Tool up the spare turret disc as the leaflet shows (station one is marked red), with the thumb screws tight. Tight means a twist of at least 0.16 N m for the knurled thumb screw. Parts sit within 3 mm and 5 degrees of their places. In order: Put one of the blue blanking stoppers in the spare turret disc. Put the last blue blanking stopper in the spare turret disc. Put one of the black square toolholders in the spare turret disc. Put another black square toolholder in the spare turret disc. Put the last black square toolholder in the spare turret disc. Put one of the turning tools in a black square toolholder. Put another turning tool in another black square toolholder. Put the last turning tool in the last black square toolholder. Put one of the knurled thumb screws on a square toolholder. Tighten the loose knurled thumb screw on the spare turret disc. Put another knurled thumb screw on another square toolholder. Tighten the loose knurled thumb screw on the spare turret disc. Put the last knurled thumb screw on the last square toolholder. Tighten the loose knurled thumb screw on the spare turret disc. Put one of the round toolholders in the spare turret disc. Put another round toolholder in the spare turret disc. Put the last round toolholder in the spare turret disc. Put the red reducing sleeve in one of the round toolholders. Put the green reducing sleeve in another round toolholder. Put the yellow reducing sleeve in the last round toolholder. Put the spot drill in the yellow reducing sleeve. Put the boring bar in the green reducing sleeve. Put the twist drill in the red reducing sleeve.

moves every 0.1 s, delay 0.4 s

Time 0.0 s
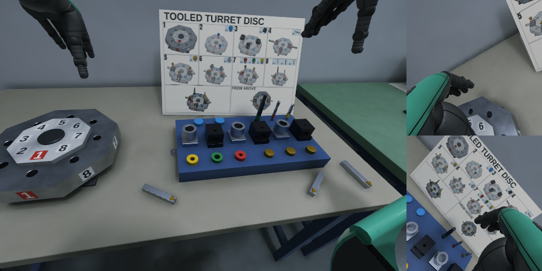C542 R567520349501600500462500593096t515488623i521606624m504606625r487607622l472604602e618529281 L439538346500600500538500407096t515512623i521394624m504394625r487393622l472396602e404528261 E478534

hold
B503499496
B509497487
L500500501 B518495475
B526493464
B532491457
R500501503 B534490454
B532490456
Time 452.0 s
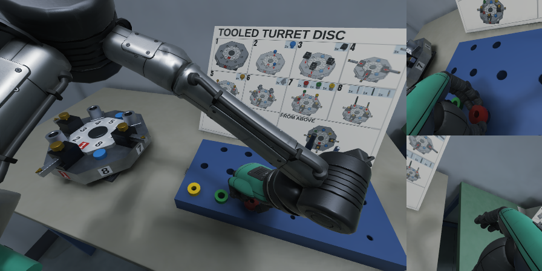C540 R619522272500600500567500574096t515488623i521606624m504606625r487607622l472604602e624531195 L524589301501600500546499411023t515474624i525437626m506434626r490460560l479461554e465506305 E517532

L479466517500499501500
L463475531500498501500r500499499l500499499
L450485541500496500500e440499500
L446489545500496500500e437501496
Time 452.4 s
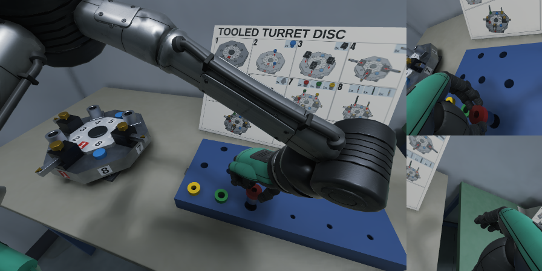C540 R619521272500600500567500574096t515488623i521606624m504606625r487607622l472604602e624531195 L523577302501600500546499411023t515474624i525437625m506434626r490459558l479459552e459500303 E517532

L445490544500497500500r499499499
L446490544500497501500
L445490543500497501500
L445489543501497501500e450513483
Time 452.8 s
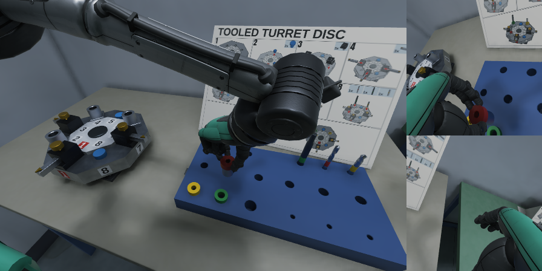C540 R619521272500600500567500574096t515488623i521606624m504606625r487607622l472604602e625531195 L506570317501600499550499413023t515474624i525437625m506435626r490459557l478459551e437499303 E517532

L443489541501496500500e453515480
L440489537501496500500e456517478
L437489532500496501500e458521477
L435488527500497501500e462522475
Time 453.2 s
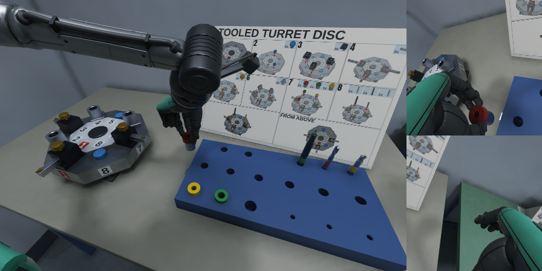C540 R619522272500600500567500574096t515488623i521606624m504606625r487607622l472604602e624531195 L484566334500600499553499415023t515474624i525437625m506434626r490458556l478458551e414504298 E517532

L434488522501496501500e464527474
L433488516501496501500
L431488511500496501500
L430488505500496501500
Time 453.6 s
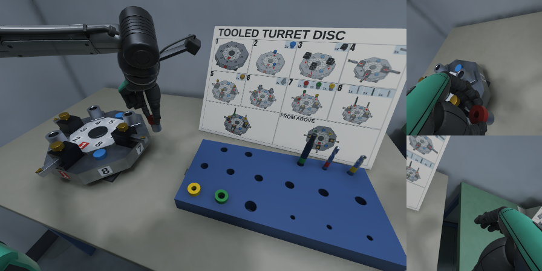C540 R619522272500600500567500574096t515488623i521606624m504606625r487607622l472604602e625531195 L459562348501600499557498418023t515474624i525437625m506434626r490458556l478458551e397513289 E517532

L430487501501496501500
L430487497501496501500
L430488496500496501500
L430488495500496501500
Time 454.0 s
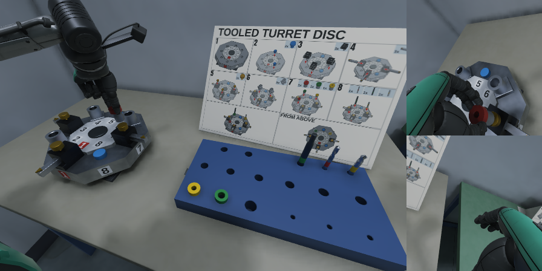C540 R619522272500600500567500574096t515488623i521606624m504606625r487607622l472604602e625531195 L431557352501600499561499421023t515474624i525437625m506434626r490458556l478458551e384526277 E517532

L435496495500497501500
L443511496500497501500
L459524497
L479529499
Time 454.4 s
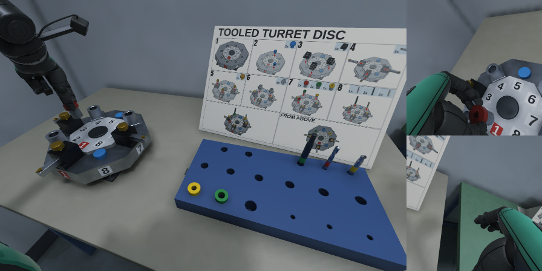C540 R619522272500600500567500574096t515488623i521606624m504606625r487607622l472604602e625531195 L403553351501600499565499424023t515474624i525437625m506434626r490458556l478458551e378538266 E517532

L495523500
L501511500
hold
hold
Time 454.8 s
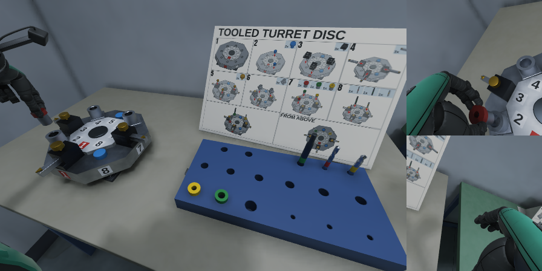C540 R619521272500600500567500574096t515488623i521606624m504606625r487607622l472604602e625531195 L386561349500600499567499426023t515474624i525437625m506434626r490458556l478458551e376546258 E517532

hold
L500500500
L500502500
L499504500
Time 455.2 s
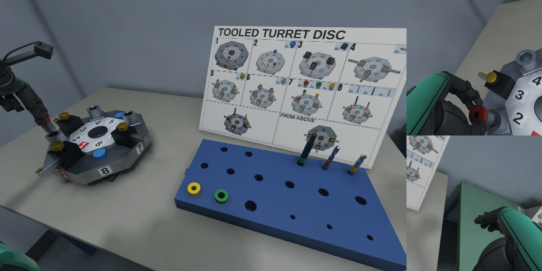C540 R619522272500600500567500574096t515488623i521606624m504606625r487607622l472604602e625531195 L386564349500600499567499426023t515474624i525437625m506435626r490458556l478458551e376547257 E517532

L499505500
L499505500
L500505500
L500505500
L500505499
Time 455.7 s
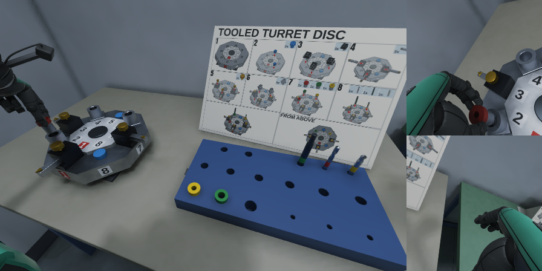C540 R619522272500600500567500574096t515488623i521606624m504606625r487607622l472604602e625531195 L385565350500600499567499426023t515474624i525437625m506434626r490458556l478458551e376548257 E517532

L500505499
L500506499
L500506500
L500506500
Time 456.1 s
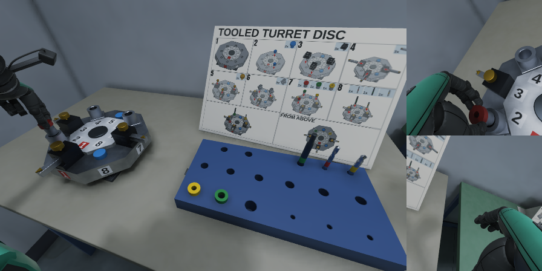C540 R619522272500600500567500574096t515488623i521606624m504606625r487607622l472604602e625531195 L385568350500600499567500426023t515474625i525437625m506435625r490458556l478458551e376548256 E517532

L501505500
L501505500
L500505500
L500505500
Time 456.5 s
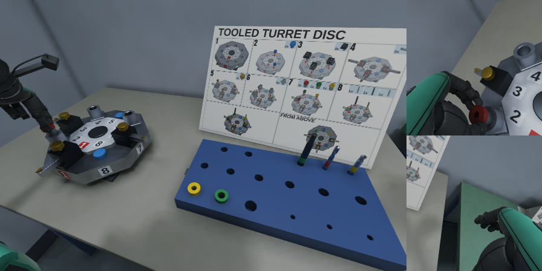C540 R619522272500600500567500574096t515488623i521606624m504606625r487607622l472604602e625531195 L385570349500600499567499426023t515474625i525437625m506435625r490458556l478458551e376549255 E517532

L500505500
L500505500
L500505500
L500505500
